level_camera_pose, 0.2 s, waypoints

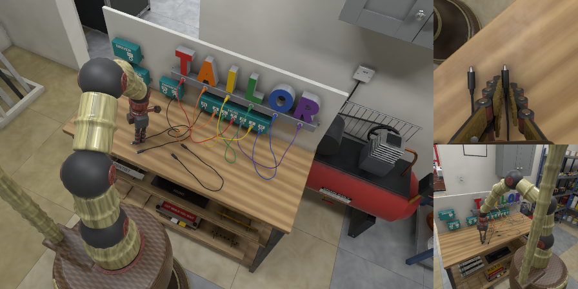R -251 1140 807, -11 99 -7, -49 1 87, 11. Base. Camera 1164, 7 82 57, 100 -9 0
R437785452489599493451501587011 B500500500

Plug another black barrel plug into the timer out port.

R437775452488599494454500589000
